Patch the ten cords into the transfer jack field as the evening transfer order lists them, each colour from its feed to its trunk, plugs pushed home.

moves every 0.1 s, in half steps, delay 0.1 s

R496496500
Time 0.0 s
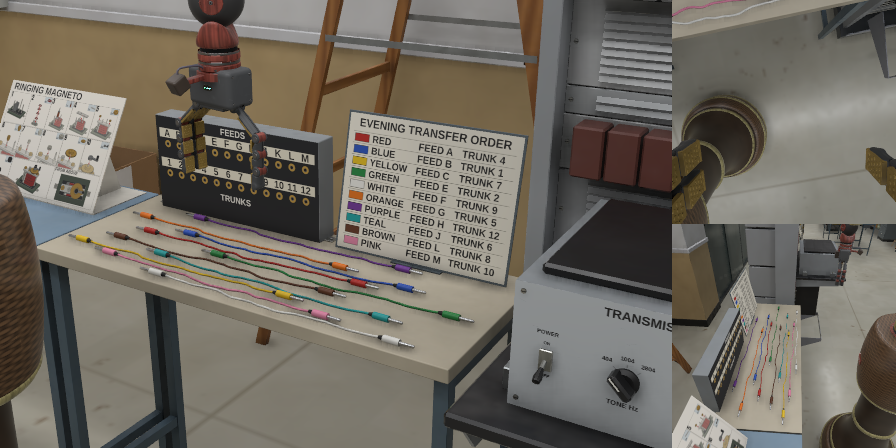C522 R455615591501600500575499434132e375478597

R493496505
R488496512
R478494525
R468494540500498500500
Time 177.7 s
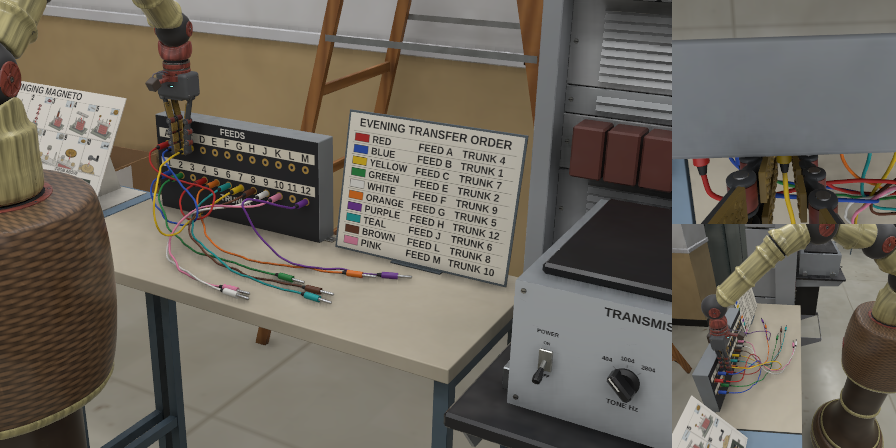C522 R408655777502600502585500447012e385527692

hold
hold
R500494496500500500510
hold
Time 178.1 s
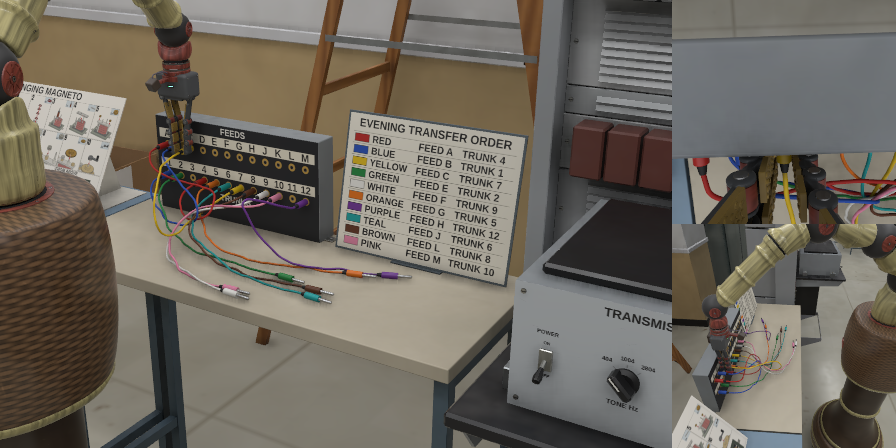C522 R408655777502600502585500447012e385526692

hold
hold
hold
hold
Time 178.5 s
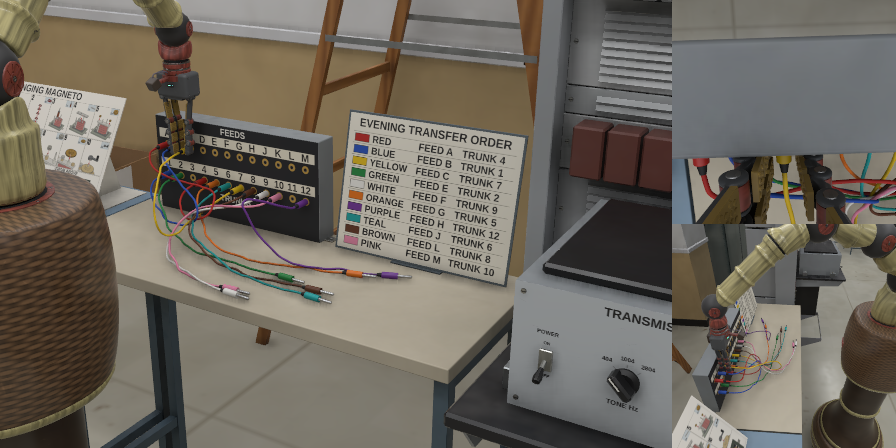C522 R408655777502600502585500447023e385526692

R499490494
R499480492
R503466481502504499500
R513458464502510499500
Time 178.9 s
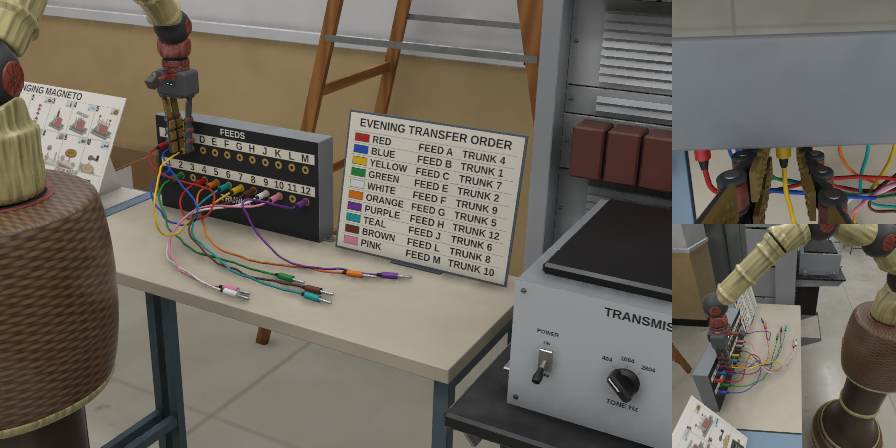C522 R408653777502600502585500447023e385524691

R531462441500520500500
R552476420500530500500
R565492408498540501500
R571502403498546501500
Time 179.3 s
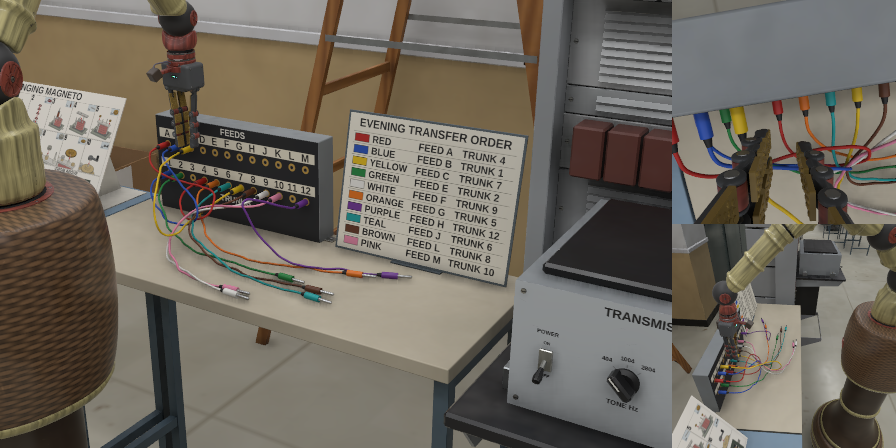C522 R415647764503600503575500434023e387515684

R571506408500550500500
R569514404500552500500
R569518404499552498500
R571520403497550499500
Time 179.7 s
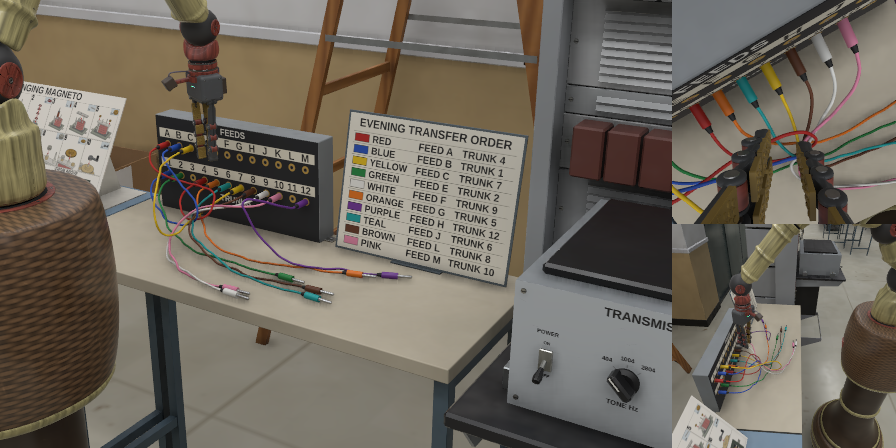C522 R430650745502600502547501412023e395509675

R572520405499550498500
R571522403500550500500
R569520404499550498500
R569520404499550498500
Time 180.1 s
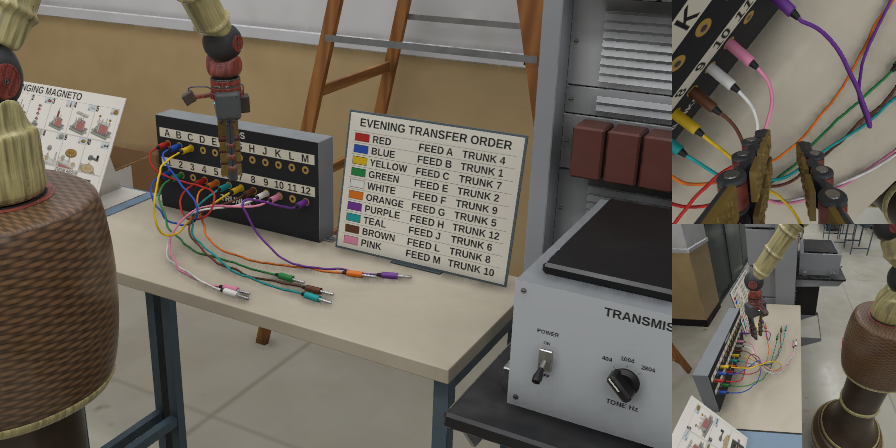C522 R444655726503600501513501401023e403507667

R570520406499550498500
R569522404498552501500
R570520406499552498500
R570520406499550498500
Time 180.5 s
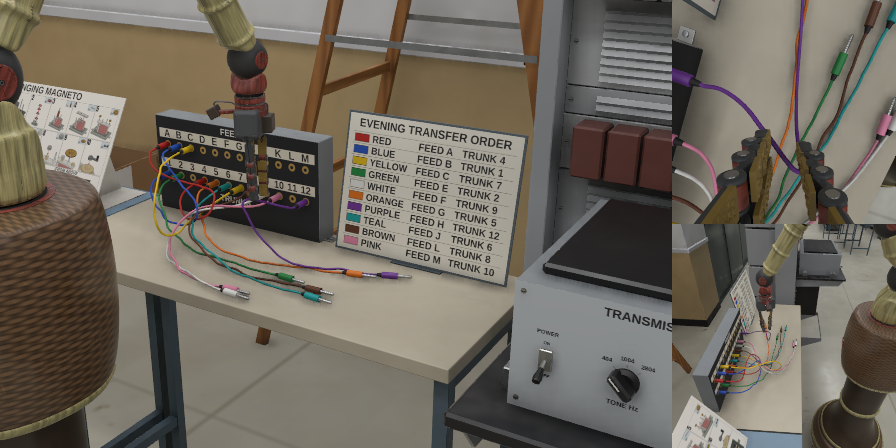C522 R458660707503600500477501403023e413507660

R567522405499546498500
R569520409499540498500
R559518420497530499500
R542512442499518498500
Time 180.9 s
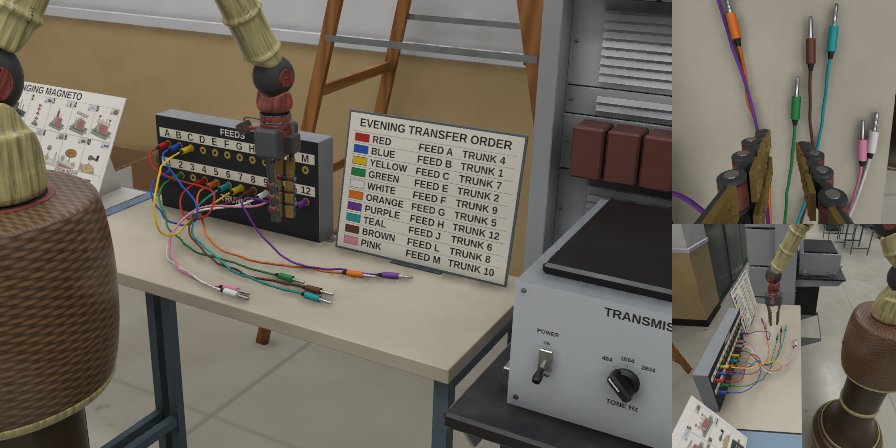C522 R472665688503600499448501414023e423509651

R523506468499508498500
R508498488
hold
R497496499
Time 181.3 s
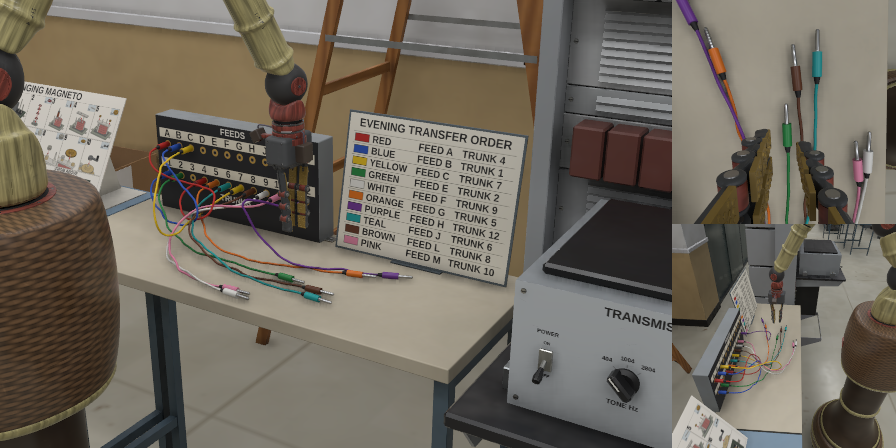C522 R477666682503600499443501418023e427510647

hold
hold
hold
R496498500
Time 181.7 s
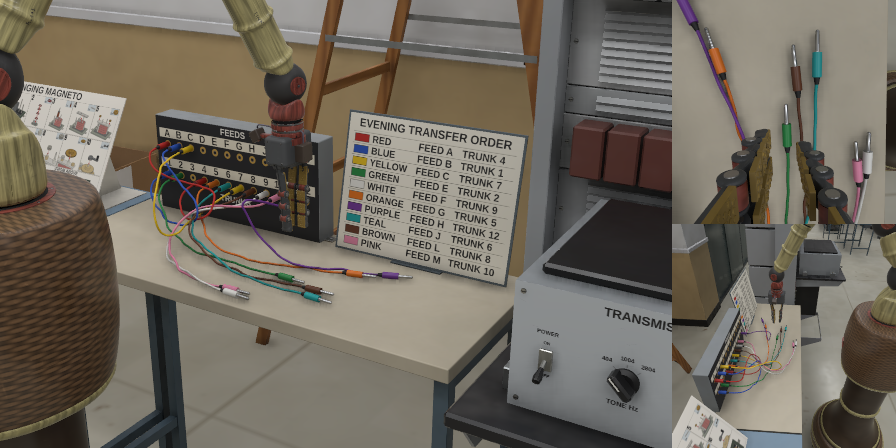C522 R477666682503600499444501417023e427510647

hold
hold
hold
R489500505
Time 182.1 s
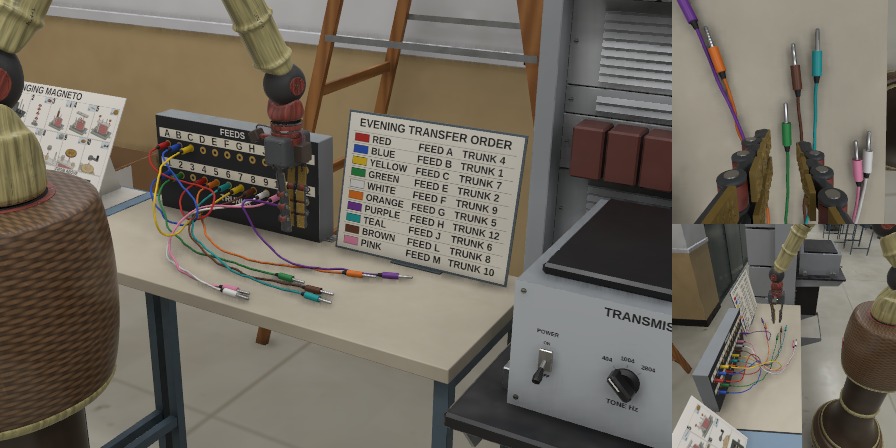C522 R476666682503600498444501417023e427510647

R479504511
R470514516
R470526516500502500500
R477542512
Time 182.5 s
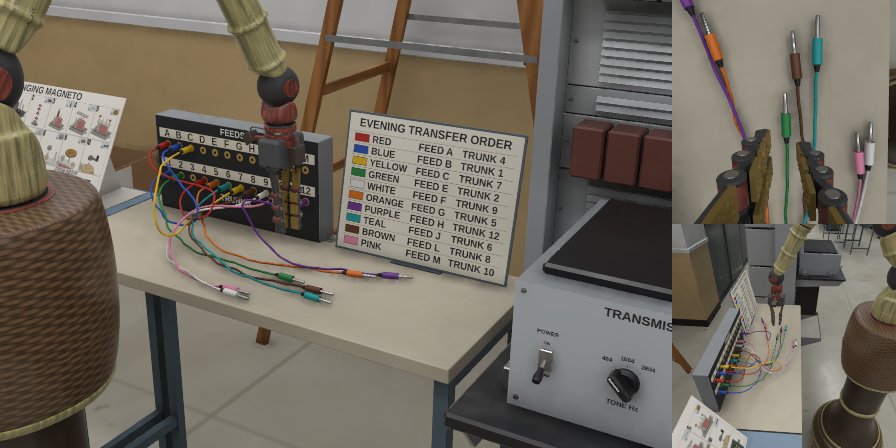C522 R472669685503600498444500417023e426511649

R491552504
R498560496500500500500
R500560496
R501560497
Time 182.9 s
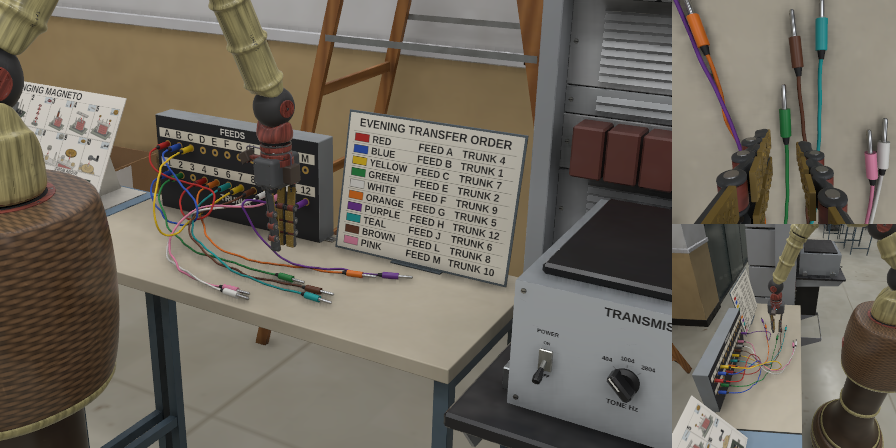C522 R471680686503600498443500418023e428519654

R501556497
R501550497
R498542496
R498528496
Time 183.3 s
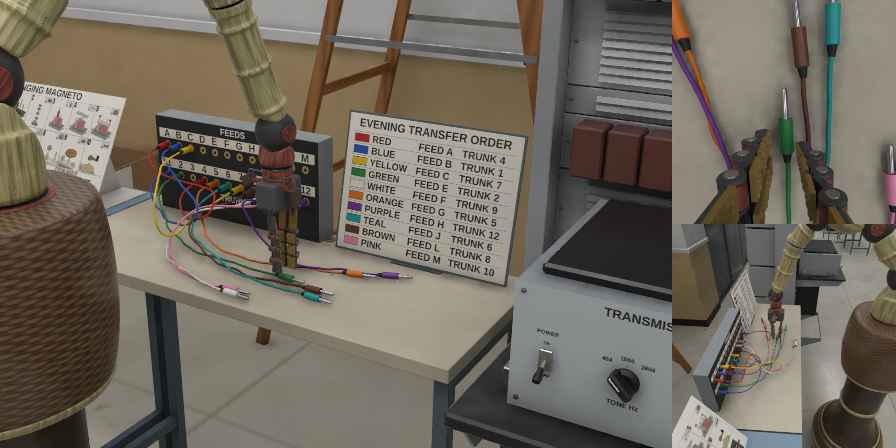C522 R471692686503600498443500418023e432528657

R498516496
hold
hold
hold
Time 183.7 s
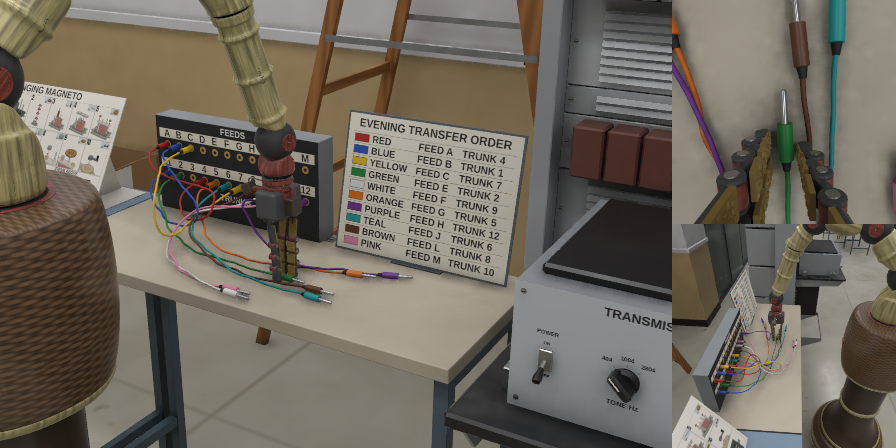C522 R471695686503600498443500418023e433532658

hold
hold
R499500498500500500478
hold
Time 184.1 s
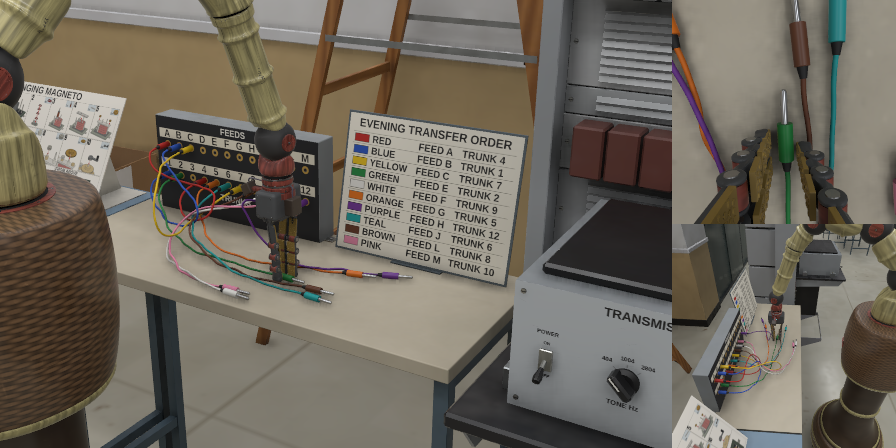C522 R471695686503600498443500418023e433532658

R499500498
R499502498
hold
hold
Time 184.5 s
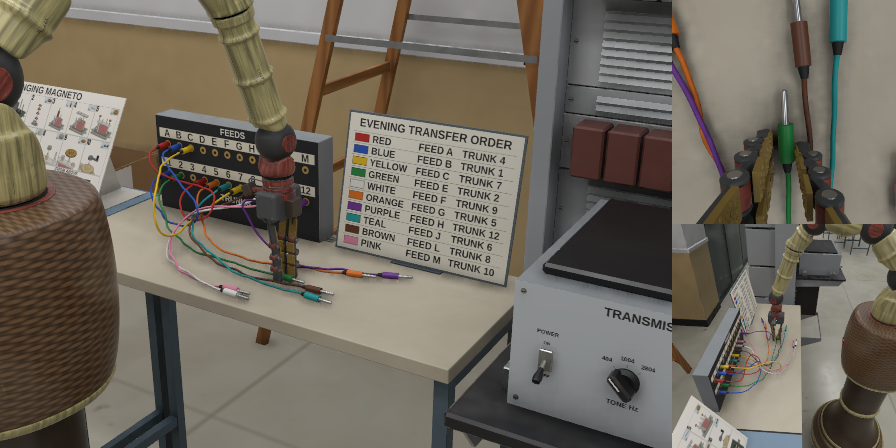C522 R471696686503600498443500418016e433532658

hold
hold
hold
R496496500
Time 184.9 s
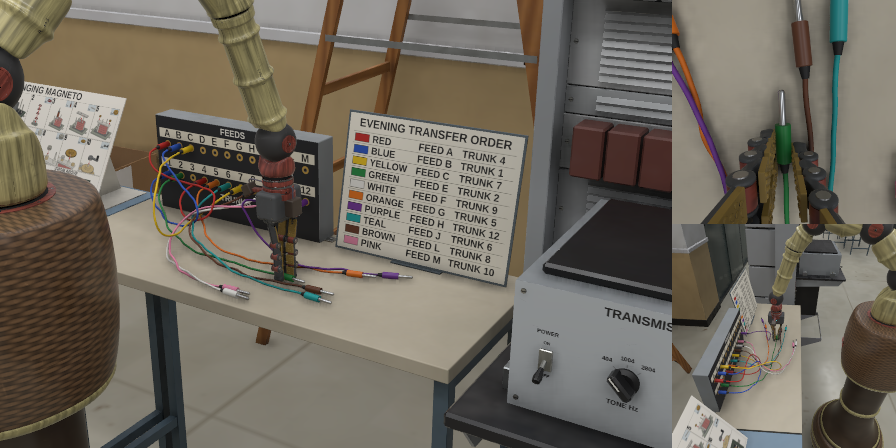C522 R471696686503600498443500418013e434532658

R487494506
R478488514
R469478520
R468466521
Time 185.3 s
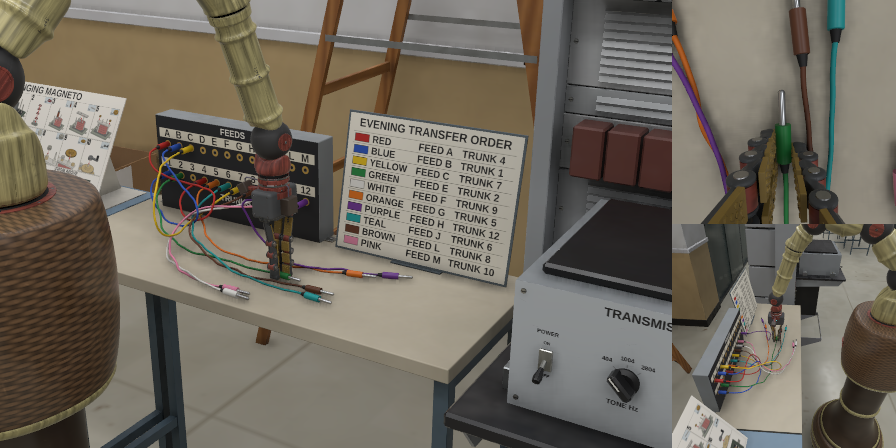C522 R468695688503600498443500418013e432532659

R475446513
R486428508
R495416502
R496414502
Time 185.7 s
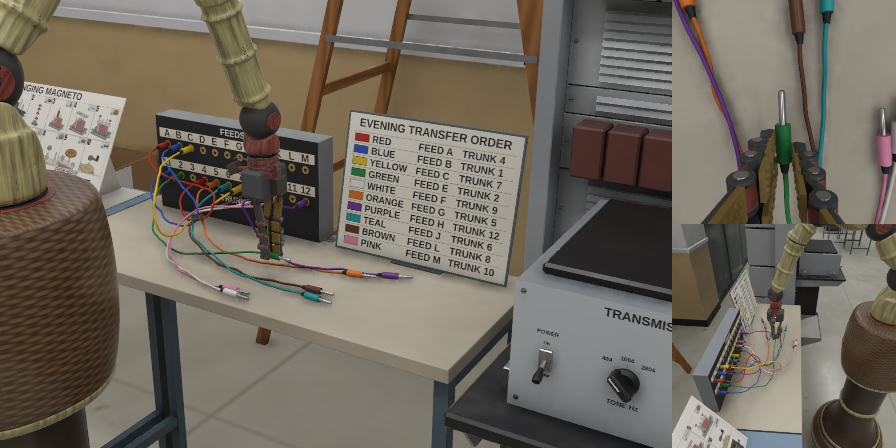C522 R464684691504600498443501418013e426523659

R491418508499492503500
R483426521498482501500
R467442539498466501500
R456454559500454500500
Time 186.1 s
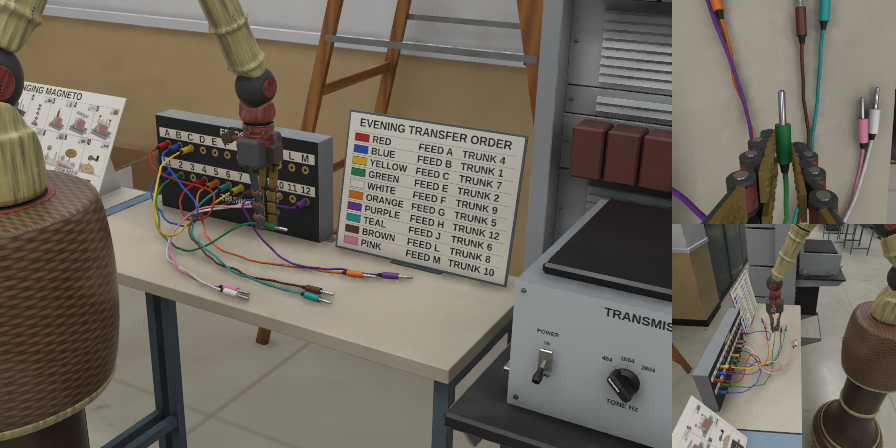C522 R461668694504600498450500413013e420512655

R446464567501446502500
R445470570501442502500
R445472570501442502500
R445472570501442502500
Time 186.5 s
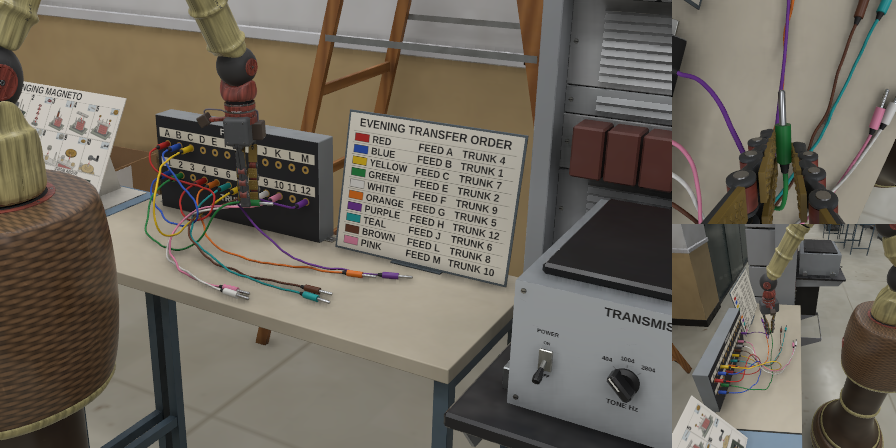C522 R451662708504600499486500401013e411507660

R444470571501440502500
R443472569501440502500
R443472569501440502500
R445472570503442501500
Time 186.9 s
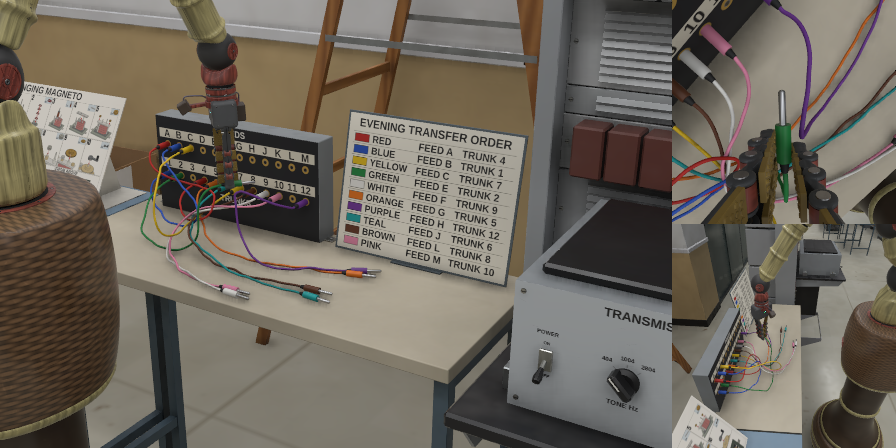C522 R440657723504600500528499404013e403506665

R445472570501442502500
R448472571501442502500
R446470572501442502500
R444474572503446501500
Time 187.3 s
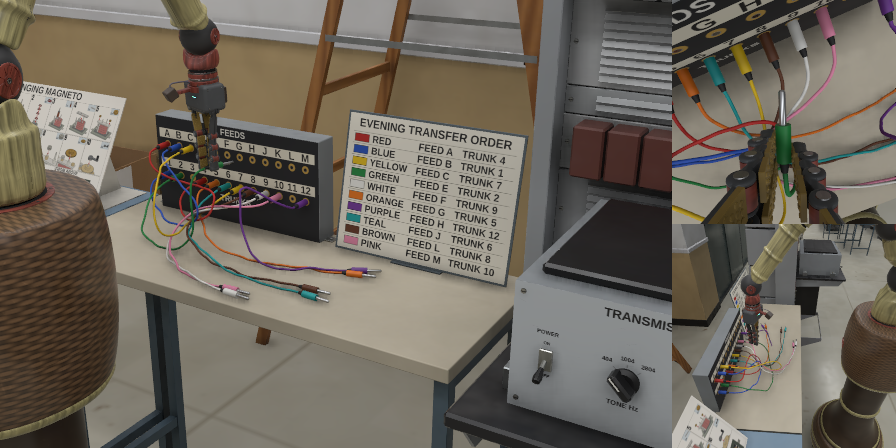C522 R429652739503600502564499423013e396506670

R444482572503456501500
R452494569501468502500
R468514556501482502500
R485526541
